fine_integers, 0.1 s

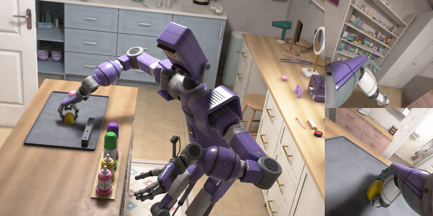R 447 -523 32, 0 0 -100, 83 -55 0, 47, tips 15 14 124, 24 75 125, 6 76 125, -10 41 63. L 517 381 257, 82 -40 -42, -43 -90 1, 80, tips 15 0 125, 23 -94 126, 7 -94 125, -10 -40 66. Base. Camera 1104 1381 1155, -48 -75 -46, -86 50 10
44745,-52341,3193,27690,14817,56,4661,1541,1379,12437,2369,7491,12537,583,7590,12526,-981,4051,6297,51744,38084,25661,24002,-5416,15278,7976,1458,40,12482,2333,-9436,12556,665,-9435,12507,-976,-4035,6566,0,0,0

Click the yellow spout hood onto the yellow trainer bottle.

44754,-52270,3893,27690,14816,58,3149,1605,2760,12253,2288,6793,12432,581,6840,12358,-982,4051,6121,51734,38073,25684,24003,-5417,15278,7986,1465,90,12435,2339,-9437,12515,664,-9489,12502,-974,-4035,6575,5,6,0
